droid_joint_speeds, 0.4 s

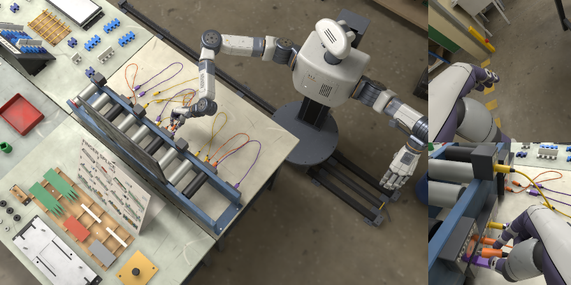R joints 108 64 -110 98 -132 91 -32, 610 -499 123, 57 -12 -81, -21 -98 -1, 2, tips 13 34 125, 16 58 126, 6 45 63, -10 43 56, -22 42 51. L joints 129 66 -72 92 91 -110 26, 451 399 417, 0 0 -100, -100 0 0, 96, tips 15 12 123, 21 -106 124, 4 -106 125, -13 -107 122, -28 -104 102. Torso joints 575. Base. Camera 1171 133 1880, -31 -22 -93, -52 85 -3

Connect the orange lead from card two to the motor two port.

[-0.04, -0.14, 0.02, -0.14, 0.06, 0.15, 0.16, 1.00, 0.000, 0.000, 0.000, 0.000, 0.000, 0.000, 0.000, 0.000, 0.000, 0.000, 0.000, 0.000, 0.000, 0.000, 0.000, 0.00, 0.00, 0.00, 0.00, 0.00, 0.00, 0.00, 0.00, 0.000, 0.000, 0.000, 0.000, 0.000, 0.000, 0.000, 0.000, 0.000, 0.000, 0.000, 0.000, 0.000, 0.000, 0.000, 0.000, 0.000, 0.000, 0.000]
